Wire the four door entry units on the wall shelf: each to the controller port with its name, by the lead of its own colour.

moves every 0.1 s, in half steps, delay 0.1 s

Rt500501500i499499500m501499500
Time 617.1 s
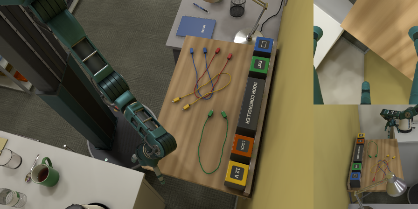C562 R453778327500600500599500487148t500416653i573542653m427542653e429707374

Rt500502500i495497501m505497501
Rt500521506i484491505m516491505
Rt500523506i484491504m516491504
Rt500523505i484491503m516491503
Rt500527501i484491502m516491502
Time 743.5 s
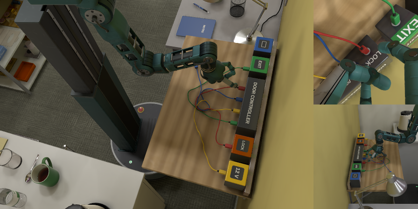C562 R534777414565576507575435508047t500530606i528516653m471517652e447739418

R461490528499462496500
R457494531497462496500
R457496531497462496500
R460498533497462496500
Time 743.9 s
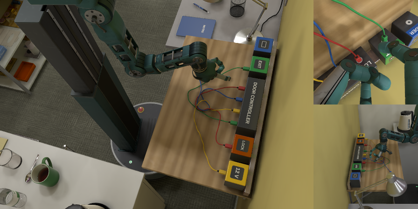C562 R525775421563574524568433530047t500530606i528516653m471517652e439741419

R460500534496462499500
R460502534496462501500
R462504534496462501500
R462506532496462503500
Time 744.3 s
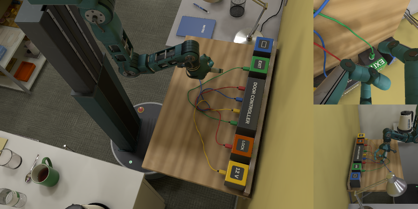C562 R517776429554575538556434550047t500530607i528516653m471517652e433741420

R463508532496462503500
R465512531497462505500
R469516529497462505500
R473520528497462505500
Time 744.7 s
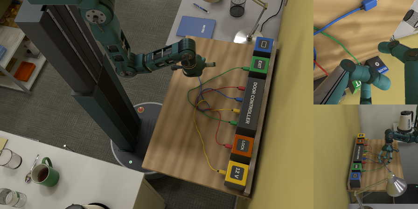C562 R509778435541577549543437564047t500530606i528516653m471517652e431741420

R476520525499462504500
R480522522499462504500
R483524518499462504500
R489524514499464504500
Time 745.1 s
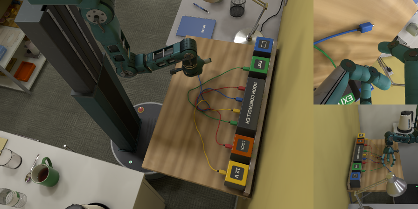C562 R504782441523579557525439575047t500530607i528516653m471517652e431741420

R491524514501466504500
R492524512503468504500
R493520507502476502500
hold
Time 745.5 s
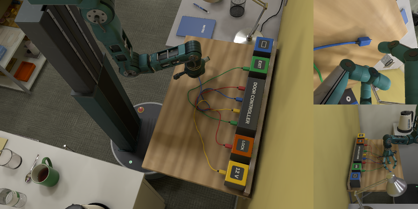C562 R501788443505579561507438578047t500530606i528516653m471517652e434741420

hold
hold
hold
hold
R501518506
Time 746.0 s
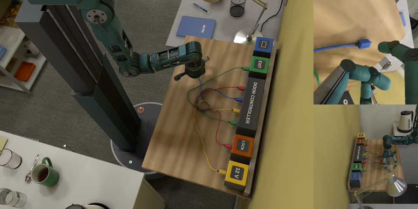C562 R501788444505579562506438578047t500530606i528516653m471517652e434741420

R500534512
R500542510
R499540504
R500526500
